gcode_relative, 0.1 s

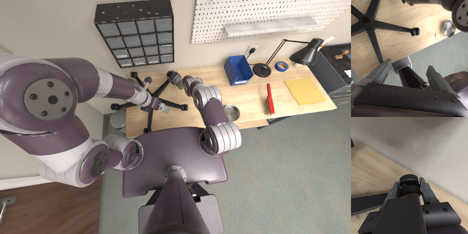R 713 -66 87, 85 30 -44, 49 -77 41, 53. L 275 41 353, 9 -36 -93, -52 -81 26, 94. Camera -3 -8 909, 36 -5 -93, -14 -99 0

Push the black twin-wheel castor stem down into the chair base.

T1 G91 G1 X0.1 Y0.8 Z3.4 A-0.1 B-0.3 C-0.1 S43.7
T2 G91 G1 X0.6 Y0.1 Z-0.1
